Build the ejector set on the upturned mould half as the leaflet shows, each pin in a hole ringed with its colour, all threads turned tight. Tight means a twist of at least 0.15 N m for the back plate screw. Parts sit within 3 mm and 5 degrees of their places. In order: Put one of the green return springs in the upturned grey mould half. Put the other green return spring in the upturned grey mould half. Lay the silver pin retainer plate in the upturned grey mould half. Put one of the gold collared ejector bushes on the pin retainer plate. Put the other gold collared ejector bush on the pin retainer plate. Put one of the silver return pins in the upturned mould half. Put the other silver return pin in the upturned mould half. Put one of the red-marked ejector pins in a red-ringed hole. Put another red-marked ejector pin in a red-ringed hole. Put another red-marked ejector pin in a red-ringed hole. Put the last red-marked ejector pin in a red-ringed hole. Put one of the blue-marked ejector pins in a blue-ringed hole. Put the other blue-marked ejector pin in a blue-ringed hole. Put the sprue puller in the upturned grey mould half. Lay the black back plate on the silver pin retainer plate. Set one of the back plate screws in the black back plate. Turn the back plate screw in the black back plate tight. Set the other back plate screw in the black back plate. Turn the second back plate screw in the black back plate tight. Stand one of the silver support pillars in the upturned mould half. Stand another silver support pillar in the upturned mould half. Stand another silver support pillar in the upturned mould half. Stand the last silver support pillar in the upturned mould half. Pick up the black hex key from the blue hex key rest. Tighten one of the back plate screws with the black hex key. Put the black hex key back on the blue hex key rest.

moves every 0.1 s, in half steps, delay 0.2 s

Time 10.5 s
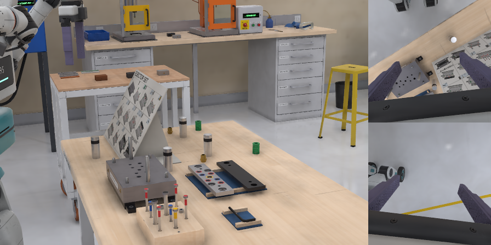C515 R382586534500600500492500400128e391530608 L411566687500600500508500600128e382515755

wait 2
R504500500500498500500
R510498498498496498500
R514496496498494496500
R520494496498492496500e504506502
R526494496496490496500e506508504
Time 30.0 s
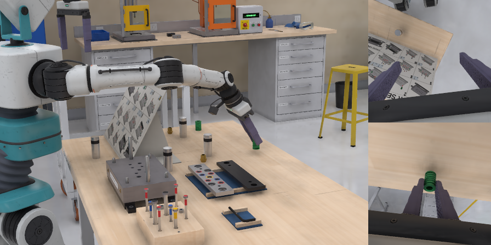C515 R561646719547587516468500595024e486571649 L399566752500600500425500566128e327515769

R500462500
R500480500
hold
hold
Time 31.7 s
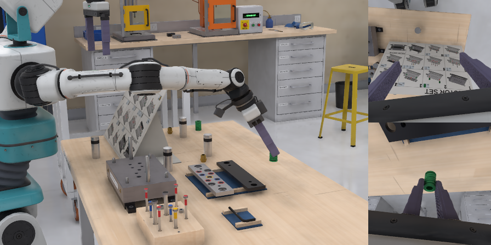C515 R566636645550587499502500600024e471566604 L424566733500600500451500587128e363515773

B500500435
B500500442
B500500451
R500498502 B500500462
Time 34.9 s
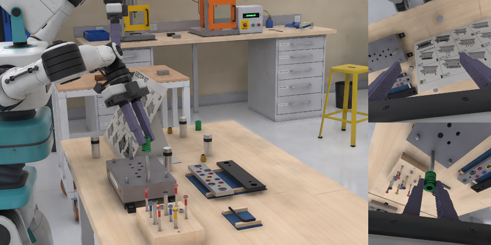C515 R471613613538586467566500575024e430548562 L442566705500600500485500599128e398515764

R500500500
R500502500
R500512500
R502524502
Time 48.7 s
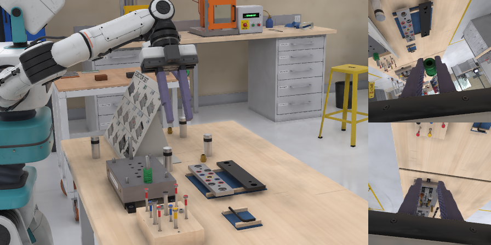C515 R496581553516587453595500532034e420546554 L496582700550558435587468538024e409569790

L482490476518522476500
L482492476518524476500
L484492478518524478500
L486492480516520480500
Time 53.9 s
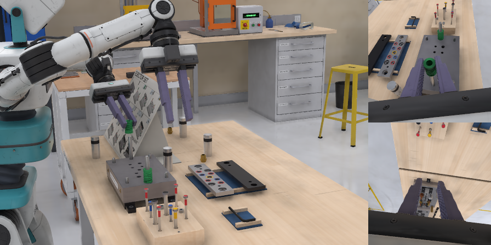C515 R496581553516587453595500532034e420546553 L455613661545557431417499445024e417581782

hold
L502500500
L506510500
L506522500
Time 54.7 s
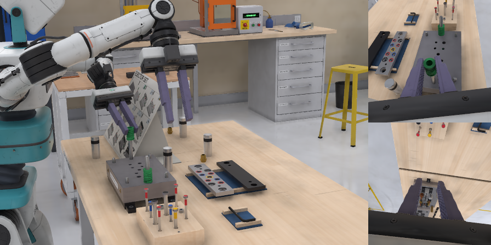C515 R495581553516587453595500532034e420546553 L456619661545557432417500445024e417584782

L502552500
L502542502
L502530502
L502520500
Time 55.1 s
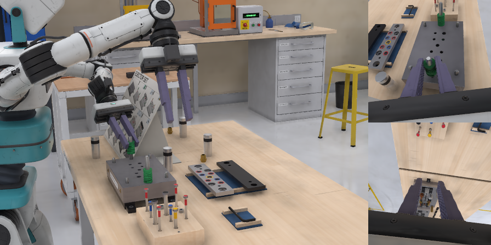C515 R495581553516587453595500532034e420546553 L456632661545557432417500445024e414593782

L502510500
hold
hold
R506514520504500502505 L502500500500500500510
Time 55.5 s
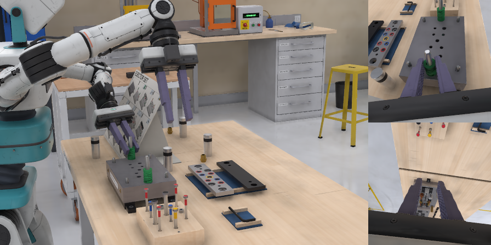C515 R495581553516587453595500532034e420546553 L456634661545557431416500445024e414594782

R511528544508500502513 L502496500
R515540568510500504500 L502476500
R517548582512500504522 L502452500
R520554588514500504500 L498434500
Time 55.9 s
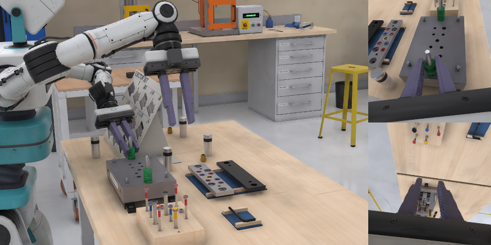C515 R497587562514589457595500532047e424546556 L456632661545557432416500445034e414593782

R520556590514500506507 L496422504500498500500
R520556590514500506500 L498412518504494504500
R520554592514500504506e535506537 L499410536508490508500
R520554590516500504500e533506537 L495428558512482514500
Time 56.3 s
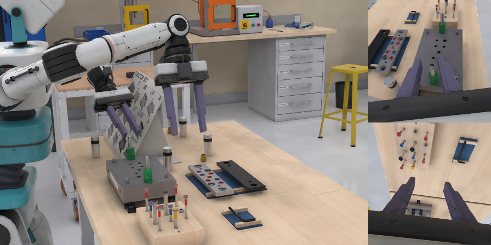C515 R501597579511593465595501532063e430548562 L456618662546558432417500444034e416585782

R520554590516498504503 L491452578514476518500
R520554592514498504500 L492478586516474518500
R520554592514500504500 L492496588518474520500
R520554590514500504500 L490504588518472520500
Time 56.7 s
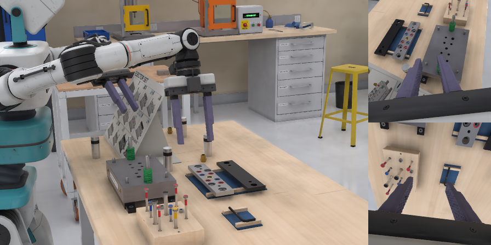C515 R505610599508597475595501532072e438550571 L454604676548568445427497432034e413568786

R520554590516500504500 L490506590518472520500
R522552590516500504500 L490508590516472520500
R520552590514500504503 L490506590516474520500
R520554590514498504500 L490506588516474522500
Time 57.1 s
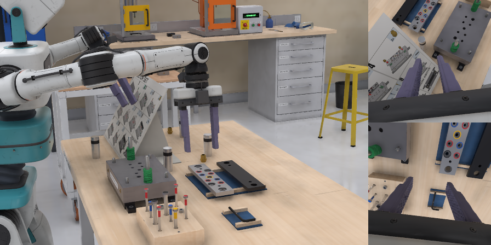C515 R509622620504599486595501532072e446555582 L452604696546581465443497418034e406562792

R520554588514498504500 L490504588514472522500
R517560578512500502500 L488504588512472524500
R513564562510500502500 L486504588510472524500
R509558536 L486504586510472524500
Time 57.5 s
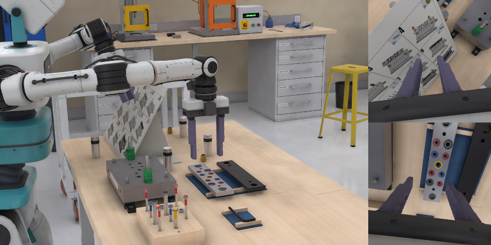C515 R514634639500600496595501533074e452563596 L449605716537591483462499408034e399560796

R504544514 L486502584508474524500
R502524502502500498500 L483502582506474526500e472498515
L483502582504472526500e474500512
L485500580504474524500e478502510
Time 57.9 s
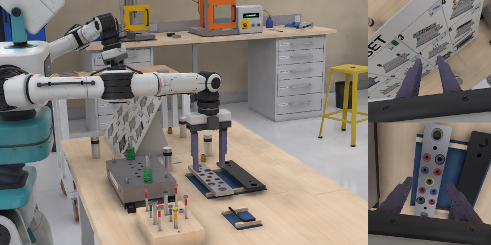C515 R515645646499600499595501533075e454570604 L445606735522597495482499402034e393560800

L485502574504476522500
L489502558502480518500
L493500538502486512500
L496500520502494506500
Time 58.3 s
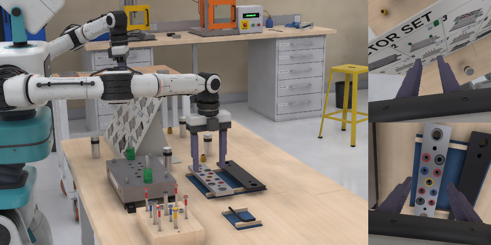C515 R515646646500600500595500533075e454570603 L442606752504600499501499400034e387561802

hold
hold
hold
R502518496
R502538494500502500500
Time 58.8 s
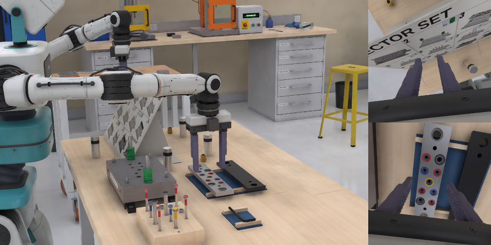C515 R515646646500600500595500533075e454570603 L441606756500600500506500400034e387561803

R500544496
R500536498
R500522500
hold
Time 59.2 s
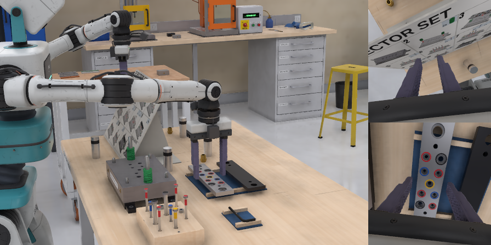C515 R515652645500600500595500532075e454574603 L441606756500600500506500400034e387561803

hold
R500498500500500500460
R500498500500500500460
R500500500500500500460
hold
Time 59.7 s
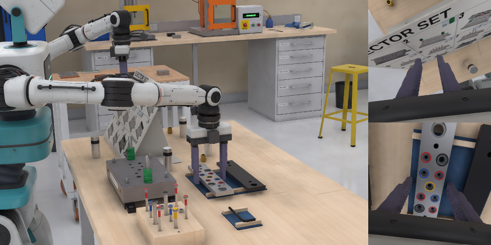C515 R515655645500600500595500532075e454575604 L441606756500600500505500400034e387561803

R500500500500500500460
R500500500500500500490
R500496500500500500490
R498478500500500500490
R492454500
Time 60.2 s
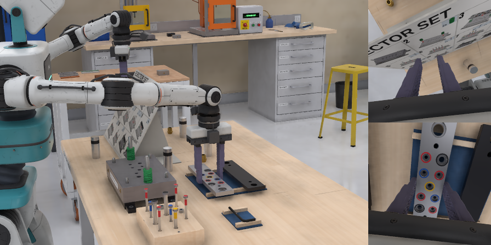C515 R515655645500600500595500532056e454575604 L441606756500600500506500400034e387561803

R474428498
R448414495
R430422491
R420434491e477456434
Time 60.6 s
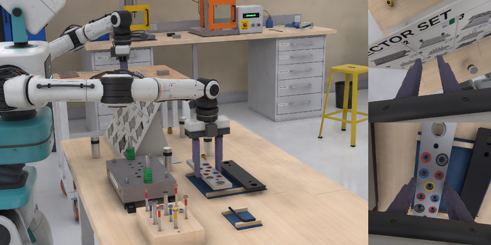C515 R513648645500600500595500532056e454571599 L441606756500600500506500400034e387561803

R416440490e473460438
R416438490e473466446
R414438492e471468451
R414440492e471468457
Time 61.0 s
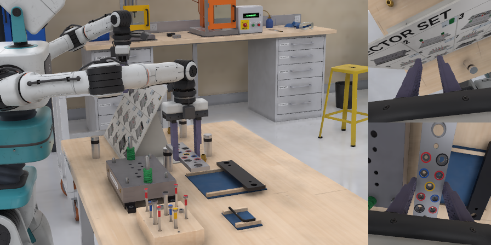C515 R494632642501600500595499532056e447560581 L441606756500600500506500400034e387561803

R416440492
R416442492
R418456491
R428474491
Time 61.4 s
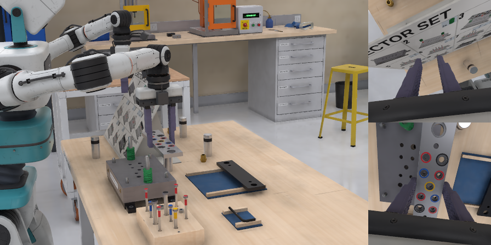C515 R475620640501600500595500532056e441554572 L441606756500600500505500400034e387561803

R454500495
R482518498
R496516500
hold
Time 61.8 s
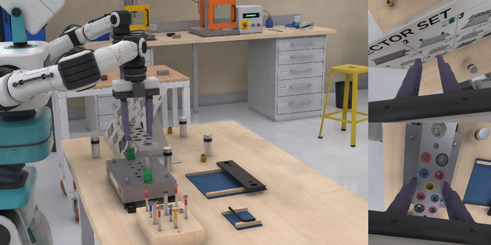C515 R462618638501600500595499532056e437553567 L441606756500600500506500400034e387561803

hold
hold
hold
hold
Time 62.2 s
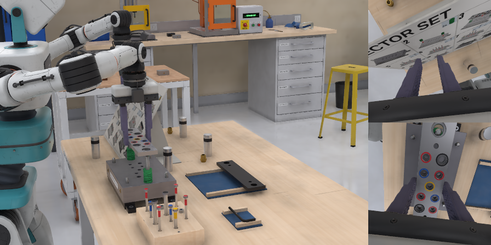C515 R462621638500600500595500532056e438555567 L441606756500600500506500400034e387561803

R502504502
R502514502
R500522500
R500526500
R498524500
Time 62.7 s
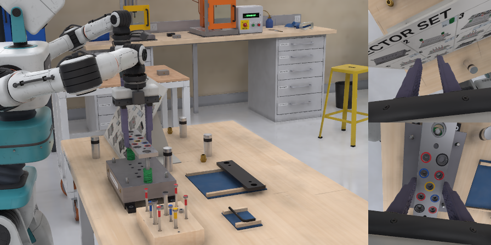C515 R462624638500600500595500532056e438556567 L441606756500600500506500400034e387561803

R500518500
R500514500
R498510500
hold
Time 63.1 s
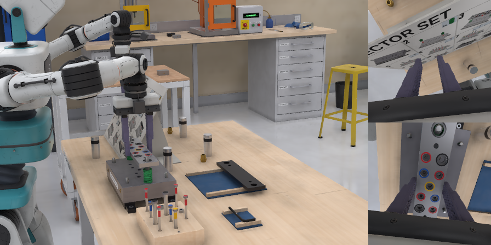C515 R463630638500600500595500532056e439558567 L441606756500600500506500400034e387561803

R498494500
hold
hold
Le496490500
Le490478500
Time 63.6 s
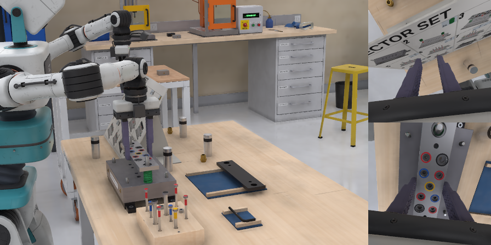C515 R462632638500600500595500532056e439559567 L441606756500600500506500400034e387561803

Le488468498
Le488466496
Le486466496
Re500494502 Le486466494
